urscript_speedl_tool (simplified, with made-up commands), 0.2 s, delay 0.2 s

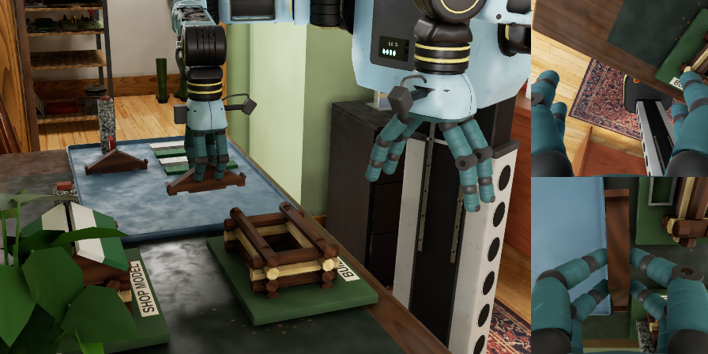R -100 394 1079, 0 100 0, 34 0 -94, 14, tips 19 -15 130, 19 14 130, -19 15 130, -19 -15 130. L 197 272 720, 0 100 0, -72 0 69, 112, tips 19 66 131, 19 -66 131, -19 -66 131, -19 66 131. Base. Camera 527, 0 35 94, 100 -1 0

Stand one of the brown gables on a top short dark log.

right: speedl(in_tool([0.080, 0.258, -0.002, 0.00, 0.00, 0.00]), a=5)
right: rq_move(254)
right: set_thumb([0.000, 0.000, 0.000])
right: set_index([0.000, 0.000, 0.000])
right: set_middle([0.000, 0.000, 0.000])
right: set_ring([0.000, 0.000, 0.000])
left: speedl(in_tool([0.000, -0.002, 0.000, 0.00, 0.00, 0.00]), a=5)
left: rq_move(0)
left: set_thumb([0.000, 0.000, 0.000])
left: set_index([0.000, 0.000, 0.000])
left: set_middle([0.000, 0.000, 0.000])
left: set_ring([0.000, 0.000, 0.000])
set_base([0.000, 0.000, 0.00])
